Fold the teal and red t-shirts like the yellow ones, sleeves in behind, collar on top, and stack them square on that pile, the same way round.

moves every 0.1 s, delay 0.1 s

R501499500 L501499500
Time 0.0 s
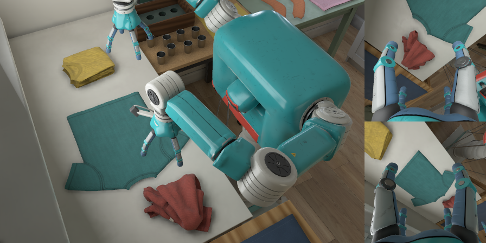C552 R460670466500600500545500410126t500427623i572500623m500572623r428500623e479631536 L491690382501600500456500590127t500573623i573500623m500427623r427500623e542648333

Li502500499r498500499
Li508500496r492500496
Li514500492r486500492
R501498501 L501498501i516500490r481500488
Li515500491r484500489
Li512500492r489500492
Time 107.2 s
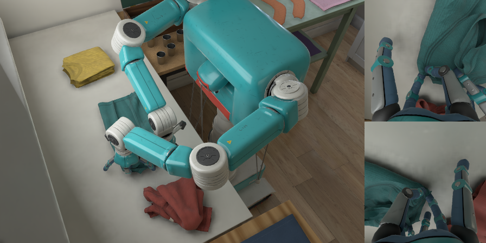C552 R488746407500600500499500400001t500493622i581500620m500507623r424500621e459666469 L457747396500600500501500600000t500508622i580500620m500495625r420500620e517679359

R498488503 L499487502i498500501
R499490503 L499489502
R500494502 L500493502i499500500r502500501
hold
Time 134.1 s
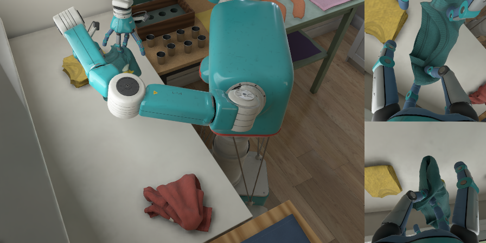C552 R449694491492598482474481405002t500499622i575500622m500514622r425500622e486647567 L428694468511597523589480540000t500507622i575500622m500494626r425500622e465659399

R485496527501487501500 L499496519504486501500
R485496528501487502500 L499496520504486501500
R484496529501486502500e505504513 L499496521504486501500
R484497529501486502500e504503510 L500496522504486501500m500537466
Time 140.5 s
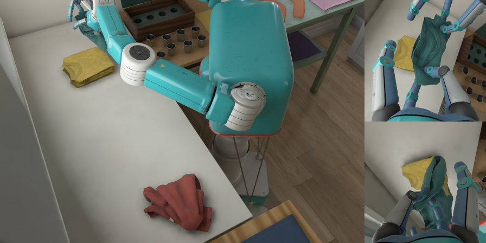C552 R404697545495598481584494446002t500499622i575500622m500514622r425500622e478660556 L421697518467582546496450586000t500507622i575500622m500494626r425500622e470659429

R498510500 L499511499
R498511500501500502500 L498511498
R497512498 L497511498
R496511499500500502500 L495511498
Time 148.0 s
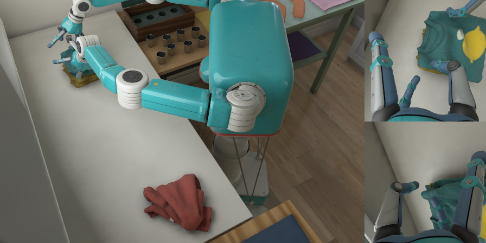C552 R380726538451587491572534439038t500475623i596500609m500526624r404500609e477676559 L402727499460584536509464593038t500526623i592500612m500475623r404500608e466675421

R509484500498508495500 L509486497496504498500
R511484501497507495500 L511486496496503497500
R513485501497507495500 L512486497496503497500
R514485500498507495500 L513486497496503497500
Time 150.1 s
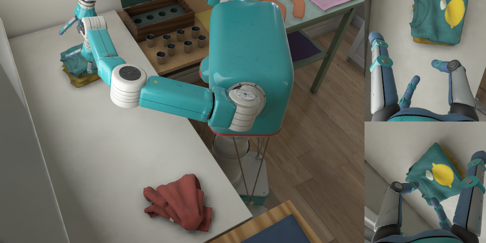C552 R406710532472596496553512416037t500475623i596500609m500525623r404500609e484661572 L421712485476595522515481597038t500526623i592500612m500475623r404500608e465660406

R537495482500507494500 L520494470496499495500
R539495482499508494500 L521494469496499495500
R540495481499508494500e505489504 L522494468495499494500
R541495481500508493500 L522494468495499494500e505491475
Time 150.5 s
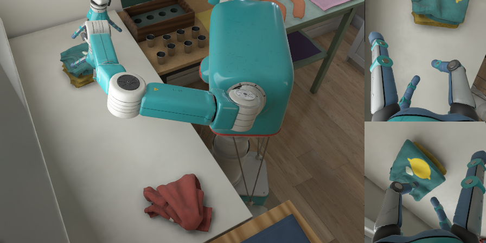C552 R423709524480598498544507410037t500475623i596500609m500525623r404500609e487657575 L429710471483597516512486598038t500526623i592500612m500475623r404500608e466656394

R541495481500508493500 L522494468495499494500e506490476
R540496481500508493500 L521494468495499494500
R537496482500507494500 L520494470495500494500
R535496483500507494500 L519495472496500495500
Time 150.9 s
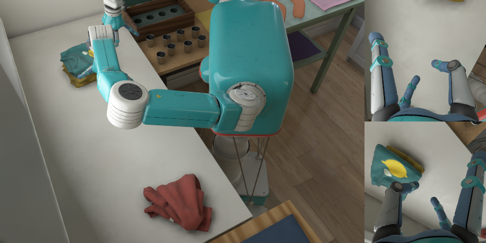C552 R440708515490599500533504406037t500475623i596500609m500525623r404500609e488653575 L438708457491599508510493599038t500526623i592500612m500475623r404500608e468653383

R533496485499507494500 L518495474496499495500
R530496486499506495500 L516495477496499496500
R525496488500505496500 L514495480497499497500
R520497490500504497500 L511496484498499497500
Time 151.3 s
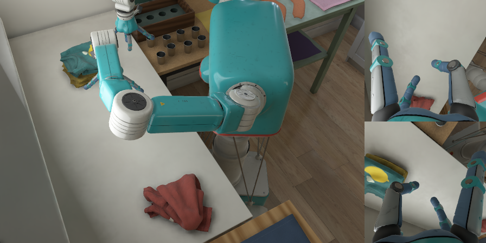C552 R454706508497600500524501403037t500475623i596500609m500525623r404500609e488651574 L445707445498600502509498600038t500526623i592500612m500475623r404500608e471651375

R512498494500502498500 L507498491
L503498498499500499500
L501499500
hold
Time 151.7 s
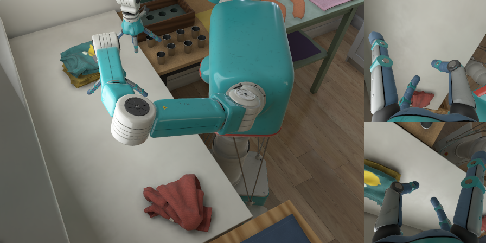C552 R458706506500600500521500402037t500475623i596500609m500525623r404500609e487651573 L448706442500600500508500600038t500526623i592500612m500475623r404500608e472651373

hold
hold
B500500503
B499500512
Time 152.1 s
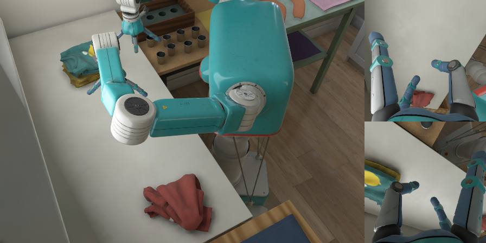C552 R458706506500600500521500402037t500475623i596500609m500525623r404500609e487651573 L447706442500600500508500600038t500526623i592500612m500475623r404500608e472651373

L501498500 B499500526
B499501539
R501498499 L501498499 B498502550
R500499499 B497503559
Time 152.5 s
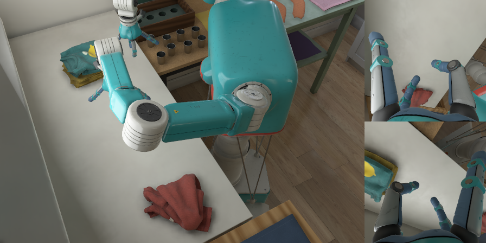C552 R455706496500600500532500405037t500475623i596500609m500525623r404500609e477651566 L452706431500600500498500600038t500526623i592500612m500475623r404500608e483651366

L500499499 B497505566
L501499499 B497508571
R500499499 B497510574
R500499499500499500500 B497512574
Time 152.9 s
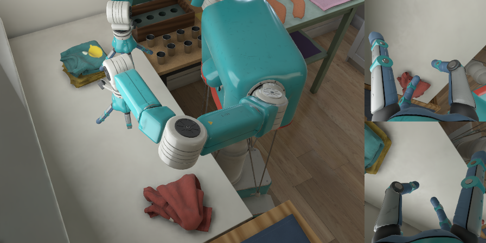C552 R452706476500600500551500414037t500475623i596500609m500525623r404500609e459651549 L463706411500600500477500597038t500526623i592500612m500475623r404500608e507651354

B496515570
B495518563
B495521556
B495523547
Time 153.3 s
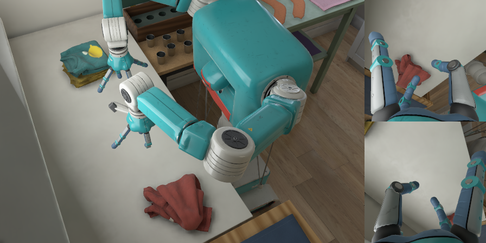C552 R452706456500600500567500426037t500475623i596500609m500525623r404500609e444651529 L475706395500600500458500591038t500526623i592500612m500475623r404500608e530651348

B495526537
L500499501 B496527528
R501498502 B497528517
R501498501500501500500
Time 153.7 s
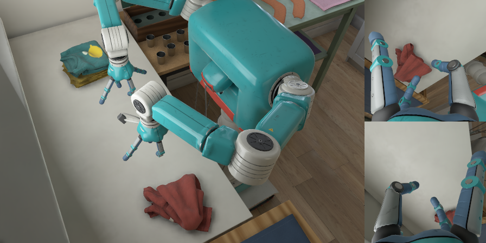C552 R454706449500600500573500431037t500475623i596500609m500525623r404500609e440651521 L481706390500600500451500587038t500526623i592500612m500475623r404500608e539651347

hold
R501499501 L500498501
hold
hold
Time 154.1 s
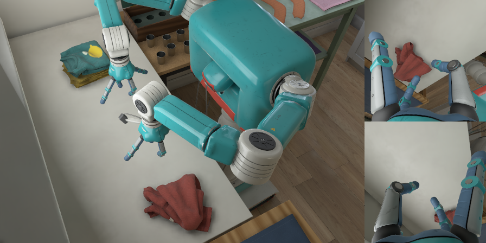C552 R454706449500600500572500431037t500475623i596500609m500525623r404500609e441651521 L481706390500600500451500587038t500526623i592500612m500475623r404500608e540651347

hold
hold
hold
hold
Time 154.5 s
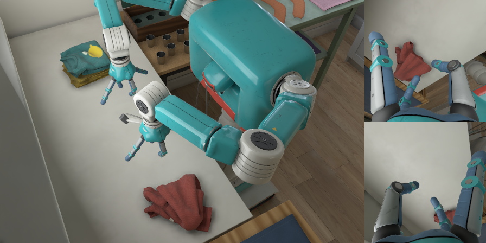C552 R454706449500600500573500431037t500475623i596500609m500525623r404500609e441651521 L482706390500600500451500587038t500526623i592500612m500475623r404500608e541651347

R501500497t500499500m500501500 L504499497500503500500t500499500 B500500500
R502500495499501499500 L507499495500507500500t500498499i504500497m500503499r500500501
R504500493 L510498492500508501500t500493498i502500498m500510497r502500502
R502500493498501499500m500501500 L508499493500509501500t500498500i503500497m500502500r500500501
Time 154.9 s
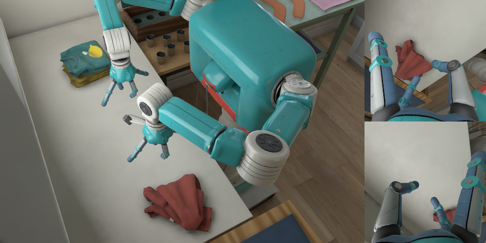C552 R455706447501600499572499431039t500474623i596500609m500526623r404500609e441652519 L485706388500600500457500590033t500523622i594500611m500478622r404500608e544651345

R501502493498501499500 L507500493499510500500t500494498i501500499m500508497r503500503
R502501492498501499500 L509500492499511500500t500503501i502500498m500496502r499500499
R503501491498501499500 L511499492500511500500m500496502
R504502490498501499500 L513500490500512501500t500504502
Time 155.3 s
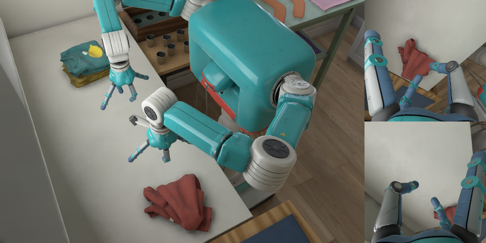C552 R455708443502600496571496430039t500474623i596500609m500526623r404500609e440653517 L488706384499600500473500596030t500522622i595500609m500479622r405500610e548652342

R503503489498501499500 L513501489500512501500
R503502488498501498500 L513501490499513500500
R504502487498501498500 L512501490499514500500
R504503486498501499500 L513501489500514500500
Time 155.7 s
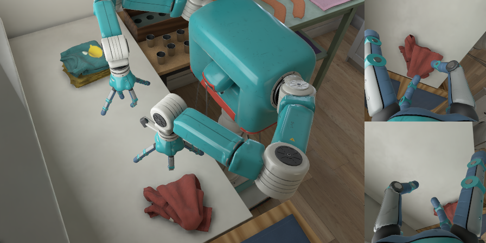C552 R457709438505600493570492429040t500474623i596500609m500527623r404500609e441655513 L493707379498600499493501600034t500524623i596500609m500477623r406500610e554654339

R504504486497501499500 L514502489500514501500
R504504486497501498500 L513503489499515501500
R504504486497501498500 L513503490499515500500
R504504485497501498500 L513503490500516500500
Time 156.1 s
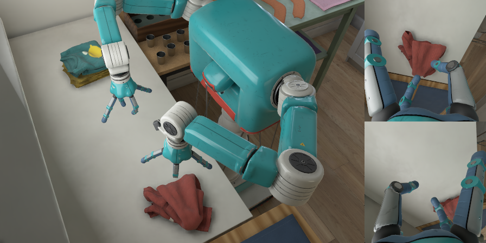C552 R458712431507599489568487428040t500474623i596500609m500527623r404500609e441658509 L498709374497600499516501599034t500524623i596500609m500477623r406500610e561655336

R504504484498502498500 L513504490500517501500
R505505484498502499500e503503488 L512504490499516501500e517501496
R505505484497501499500e503503489 L512504491499516500500e516499497
R505505484497501498500e503505489 L512505491500517500500
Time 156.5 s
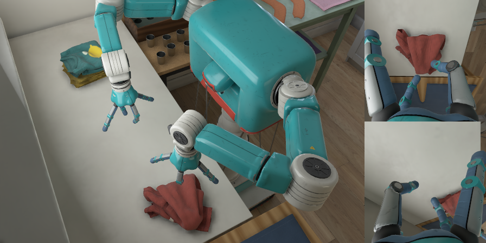C552 R460714423509598485566483427040t500474623i596500609m500527623r404500609e442660504 L503711369496600500540502592034t500524623i596500609m500477623r406500610e569656334

R505506483497501498500 L512506492500518500500
R505505482497502498500 L512505492499518501500
R505505483497502498500 L511505493499517501500
R505506483497501498500 L511505494500517501500
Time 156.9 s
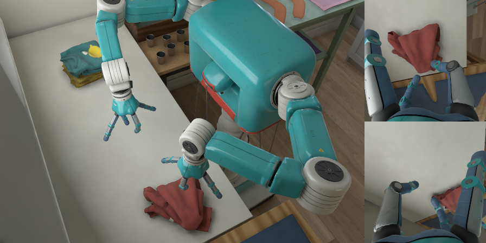C552 R461717415512597481564478426040t500474623i596500609m500527623r404500609e444663498 L508714366495600500563503577034t500524623i596500609m500477623r406500610e575658332

R505506483497501498500 L510505494500517501500
R505506483496502497500 L510506495499517501500
R505506483496503497500 L509506496498517501500
R505507483496503497500 L509506496498517502500
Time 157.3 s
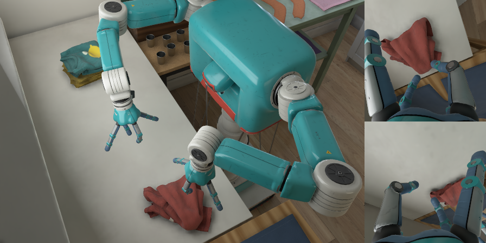C552 R463721408516596476561471426040t500474623i596500609m500527623r404500609e445667493 L512717363494600501581504558034t500524623i596500609m500477623r406500610e581659332

R506507482496502497500 L509508496499517502500
R505507483497502497500 L509509496499516502500
R505507483497502497500 L508509497498516502500
R506507483496502497500 L507509497498516502500
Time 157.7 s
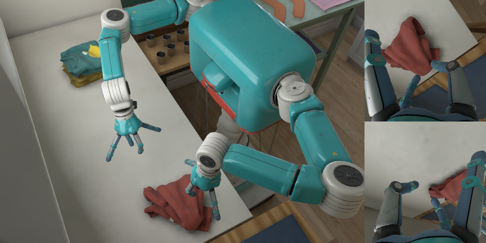C552 R465725399519594470557465425040t500474623i596500609m500527623r404500609e447672488 L516722361491600501593508536034t500524623i596500609m500477623r406500610e587661331

R505507484496502497500e506507489 L507509497499515501500
R504507485497502497500 L507509497499514501500
R505506485497502497500 L507509498499514502500
R505506485497502498500 L506509499499513502500
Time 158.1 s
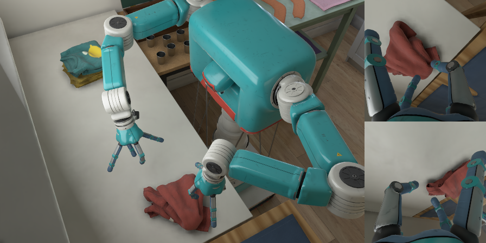C552 R467728392523591465552458426040t500474623i596500609m500527623r404500609e450675484 L518727360489599502598511514034t500524623i596500609m500477623r406500610e591662331

R505506486497501498500 L505509499499512501500
R505506487498501498500 L505509499499512501500
R504506487498502498500 L505508499499512501500
R504505488497502498500 L505508499499511501500
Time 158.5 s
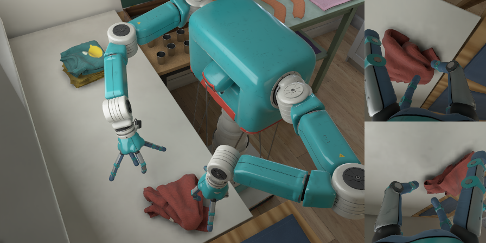C552 R469731386525589461549454426040t500474623i596500609m500527623r404500609e454679479 L520731359487599503599513495034t500524623i596500609m500477623r406500610e593663332

R504505489498501498500 L504507499499510502500
R503505490498501498500 L503506500499509501500
R504504491498501498500 L503506500499508501500
R503503492498501499500 L503506501499507501500
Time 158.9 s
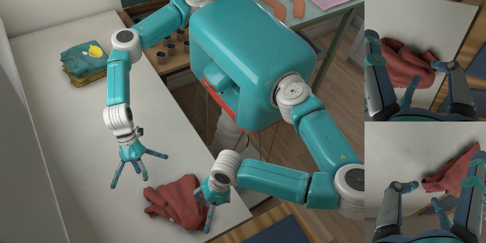C552 R470734381527587458547450427040t500474623i596500609m500527623r404500609e456683476 L521735359486599503597515480034t500524623i596500609m500477623r406500610e595664332

R503501495
L501500500500501500500
hold
hold
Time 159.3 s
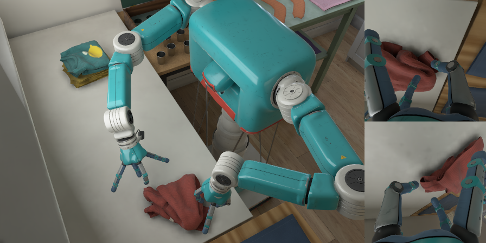C552 R471735379527586457546449427040t500474623i596500609m500527623r404500609e457683475 L522736359486599503596515477034t500524623i596500609m500477623r406500610e595664332

R501501500 L503499499500500502500
R501504500 L505499497501500505500
R502506500 L506500495501500506500
R502506500 L506502494501500507500
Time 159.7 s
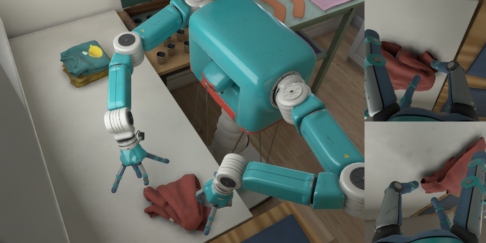C552 R471736379527586457546450427040t500474623i596500609m500527623r404500609e458684475 L523736357480598505595521477034t500524623i596500609m500477623r406500610e600663333

R502508499 L505504495502500508500
R502509499 L504505496502500508500
R502509498 L504507497502500509500
R502508498 L503508498502500509500
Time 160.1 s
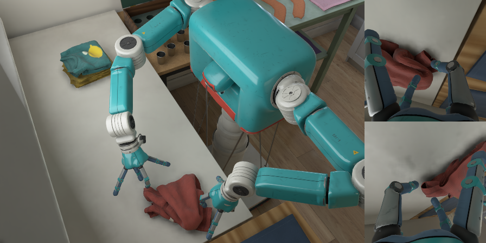C552 R471741378527586457546450427040t500474623i596500609m500527623r404500609e459687474 L524739355468594508592533478034t500524623i596500609m500477623r406500610e607661335

R503508498 L502509499501500509500
R502508498 L502511500501500508500
R502508498 L499512501501500505500
R502507497 L496513501e491504496
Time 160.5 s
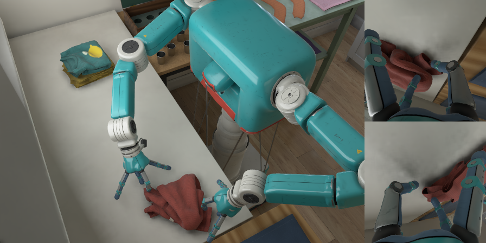C552 R472745377527586457546450427040t500474623i596500609m500527623r404500609e461689473 L524744355458590510588543479034t500524623i596500609m500477623r406500610e610662336

R501505497e505501496 L495513502e489506495
R501503498 L494510501
L498506501
R502500500 L500501501
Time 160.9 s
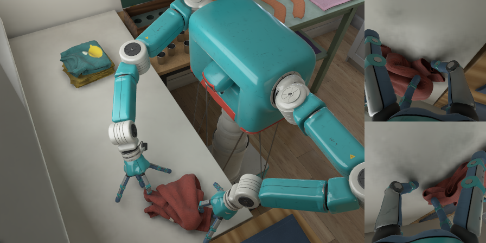C552 R472747376527586457546450427039t500474623i596500609m500527623r404500609e463690471 L522749355458590510588544479033t500523623i596500609m500477623r406500610e606664334

hold
hold
R501500500t500504500m500496500 L499500501t500497500m500505500r498500498
R501501499m500495500 L498501501t500496500
R501501499t500504500m500495500 L497501500t500496501m500506500
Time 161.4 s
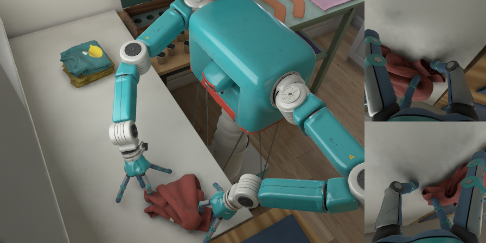C552 R473747376527586457546450427036t500476623i596500609m500525623r404500609e463690471 L522749356458590510588543479030t500521623i596500609m500478623r406500610e605665334

R502500499t500504501m500495500 L498500500t500496501m500506500
R502500499t500504501m500495500 L498500501t500497501m500506500
R501501499t500504500m500495500 L497501501t500496500m500506499
R501501499t500505500m500495500 Lt500495500m500506500
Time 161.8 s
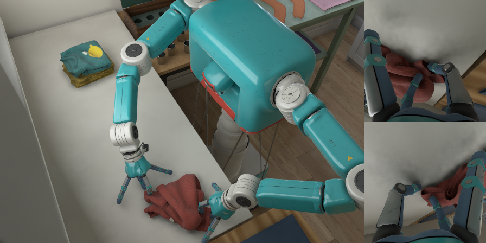C552 R473748376527586457546450427024t500482623i596500609m500520623r404500609e464691470 L521750356458590510588543479017t500515623i596500609m500485624r406500611e604666333

R501500499t500505500m500495500 L498500501m500506500
R502500498m500495500 L497500501t500496500m500505500
R502500498t500504500m500494500 L498500501t500496500m500506499
R501500499t500504500m500494500 L499500500t500496500m500506499
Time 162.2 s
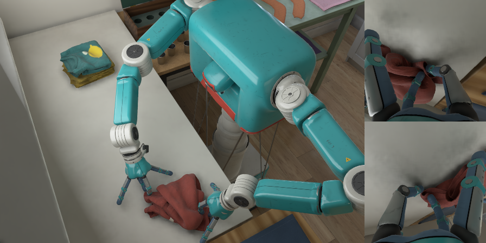C552 R473749375527586457546450427013t500488623i596500609m500514623r404500609e465691469 L520750356458590510588543479006t500510623i596500609m500490624r406500611e603667333

R501500499t500504500m500494499 Lt500496501m500506500
Rt500504500m500494499 Lt500496500m500505501
R501500500t500504500m500494499 Lt500495500m500507501
Rt500504500m500495500 Lt500494500m500509500
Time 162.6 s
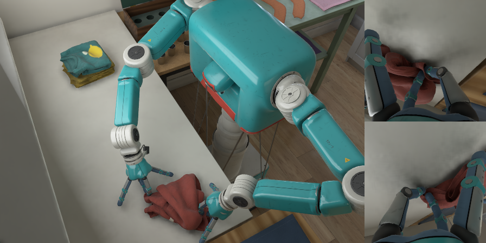C552 R474749374527586457546449427002t500492623i596500609m500508623r404500609e466692469 L519750356458590510588543479000t500506624i596500609m500493625r406500611e603667333

Rt500504500m500495500 Lt500493499m500507499
Rt500505500m500493502 Lt500493496m500516494r498500498
Rt500506500m500492501 Lt500483488i497500503m500532481r501500500
Rt500506499m500492499 Lt500475480i495500504m500544467r503500502
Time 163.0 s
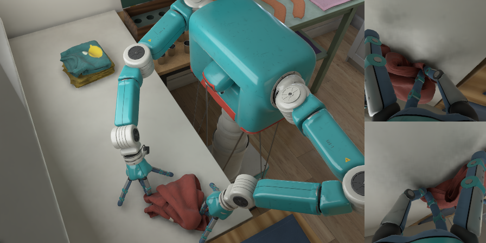C552 R474749374527586457546450427000t500496624i596500609m500506627r404500609e466692469 L519750356458590510588543479000t500505625i596500609m500493628r406500611e603667333

Rt500510494i499500501m500480490r502500501 Lt500473479i495500504m500545464r505500504
Rt500519486i497500503m500465477r505500504 Li495500504r504500503
Rt500525479i494500505m500456464r505500504 Li495500504r503500502
Ri493500505r505500504 Li494500504m500544464r502500501
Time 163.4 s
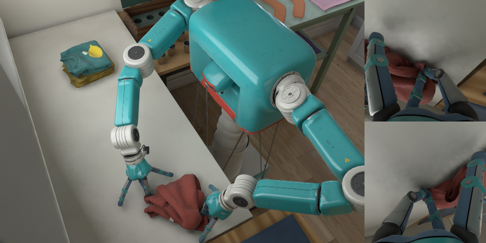C552 R474749374527586457546450427000t500499623i595500610m500505627r407500611e466692469 L519750356458590510588543479000t500503623i591500613m500495627r413500616e603667333

R500496502i494500505r505500504 L502497500i494500504
R499492504t500523481i495500504r505500504 L503495500i494500504r499500499
R497490506i494500504r506500504 L505492500i494500503
R497489507i495500503r506500504 L506491500i494500503r497500498
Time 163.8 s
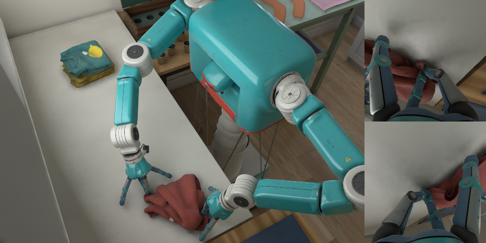C552 R473748375527586457546450427000t500499623i588500615m500505627r412500615e463690471 L520749356458590510588543479000t500502623i584500618m500495627r419500620e604665333

R497488508i497500502r506500503 L506491500i494500503
R497487508i496500502r506500503 L506490500i495500503
R497487508i496500502r506500503 L506490500i496500502
R498488508t500498500i502500499m500498496r498500499 L506491500
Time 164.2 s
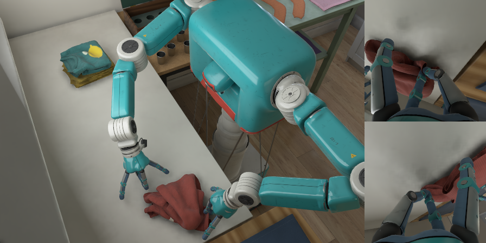C552 R471743379527586457546450427000t500499623i583500619m500505627r419500619e459688475 L523746356458590510588543479000t500502623i578500621m500495627r418500620e608663335

R498490506i507500495r491500495 L506493500
R498492504t500498500i510500493m500499496r488500492 L505494500
R499495503t500508495i504500497m500485489r497500498
Rt500506496i498500501m500486491r506500503
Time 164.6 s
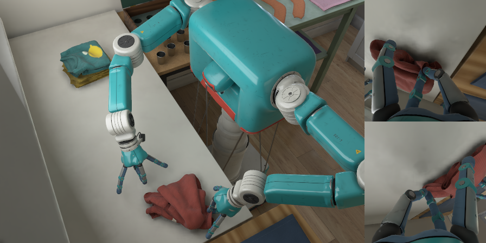C552 R471739381527586457546450427000t500497623i587500616m500507626r412500615e456686477 L525743356458590510588543479000t500502623i575500622m500495627r418500620e610661336

Rt500502499i499500500m500492496r506500504
R501499500t500501499i502500498m500493496r503500502 L501498500
Ri506500496r499500500
Rt500501499i508500495r497500499
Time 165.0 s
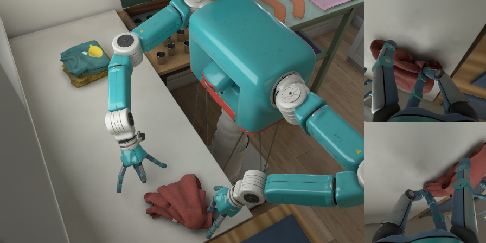C552 R470739381527586457546450427000t500497622i583500619m500507625r417500618e456686477 L525743356458590510588543479000t500502623i575500622m500495627r418500619e610661336

Rr497500499
hold
Rt500497500i503500497m500498497r499500499
R501499500499499499500t500485501i506500495m500511499r497500497
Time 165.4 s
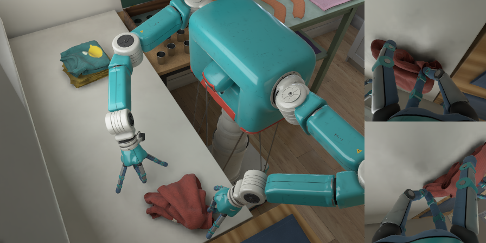C552 R470739381527586457546450427000t500497622i588500615m500506625r413500616e456686477 L525743356458590510588543479000t500502623i575500622m500495627r418500619e610661336

R501499500497498498500t500478501i506500495m500523500r495500496
R501500500497498498500t500479500m500524500
R501500499497497498500t500484500
R502501498497497498500t500492500m500508499
